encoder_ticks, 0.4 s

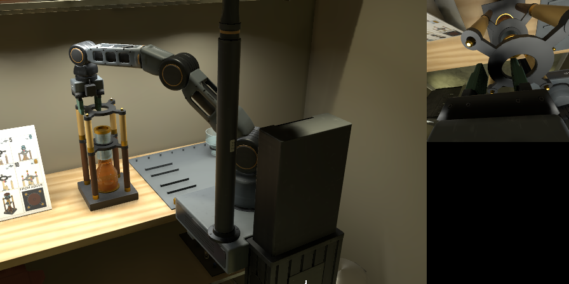R joints -36 41 52 0 87 38, 520 340 344, 0 0 -100, -3 -100 0, 45. Torso joints 588. Base. Camera -929 735 880, 78 -47 -41, -51 -86 2
1633,2518,2635,2049,3039,2480,45,588,0,0,2048

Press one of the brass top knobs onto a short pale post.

1661,2426,2728,2044,3031,2433,45,588,0,0,2048
